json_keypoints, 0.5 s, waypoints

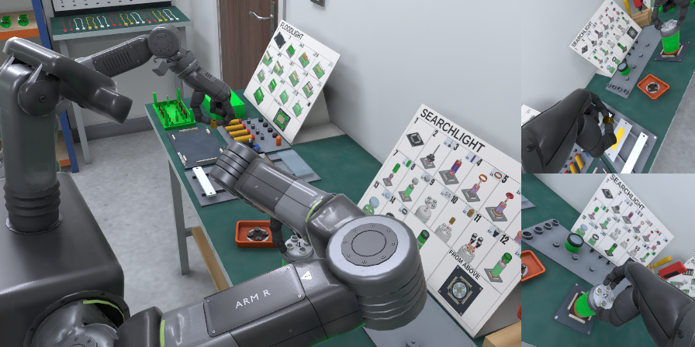R 462 -38 941, 5 -1 -100, 98 -19 5, 43, tips 15 17 124, 24 75 126, 6 76 125, -10 41 59, -22 41 54. L 493 350 1007, 0 0 -100, -77 64 0, 4, tips 17 -34 106, 18 -60 108, 6 -45 63, -11 -43 56, -22 -42 51. Base. Camera 33 -611 1533, 44 72 -53, 85 -52 0
{"right": {"points": [456.2, -36.3, 1060.6, 431.1, -31.8, 939.2, 493.4, -43.6, 942.4], "thumb": [15.5, 17.2, 124.0], "index": [23.9, 75.3, 125.6], "middle": [6.0, 76.0, 125.3], "ring": [-9.8, 41.4, 58.9], "little": [-21.6, 40.6, 53.7]}, "left": {"points": [493.6, 350.1, 1126.7, 484.2, 357.6, 1006.8, 502.3, 342.4, 1006.7], "thumb": [17.2, -33.5, 105.8], "index": [18.1, -59.6, 107.8], "middle": [6.3, -44.7, 62.6], "ring": [-10.5, -43.1, 55.8], "little": [-22.0, -41.7, 50.8]}, "base": [0.0, 0.0, 0.000]}

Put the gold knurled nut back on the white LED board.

{"right": {"points": [456.0, -36.2, 1060.1, 429.6, -31.5, 938.6, 494.3, -43.8, 942.0], "thumb": [15.5, 16.2, 124.0], "index": [23.9, 76.3, 125.4], "middle": [6.0, 77.0, 125.3], "ring": [-9.9, 41.5, 58.5], "little": [-20.9, 39.8, 54.7]}, "left": {"points": [494.0, 349.7, 1126.8, 485.9, 356.1, 1006.8, 501.3, 343.2, 1006.7], "thumb": [18.5, -39.6, 102.7], "index": [19.3, -52.8, 103.7], "middle": [6.2, -44.8, 63.2], "ring": [-10.7, -43.3, 55.6], "little": [-21.6, -41.7, 50.7]}, "base": [0.1, 0.5, 0.000]}
